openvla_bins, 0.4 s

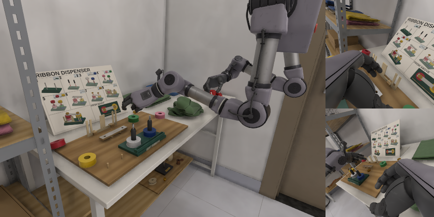R 271 -98 1024, -24 76 -61, -97 -12 23, 29, tips 15 25 125, 22 69 126, 5 69 125, -13 70 122, -33 70 109. L -130 -18 867, -39 43 81, 85 -17 50, 74, tips 15 -2 124, 25 -91 125, 5 -92 126, -11 -40 66, -27 -38 59. Base. Camera 437, 3 -94 -35

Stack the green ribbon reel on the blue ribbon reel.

128 128 128 128 128 128 78 128 128 128 128 128 128 128 128 128 128 128 128 128 128 128 119 138 186 134 159 146 197 128 128 128 128 128 128 128 128 128 128 128 128 128 128 128 128 128 128
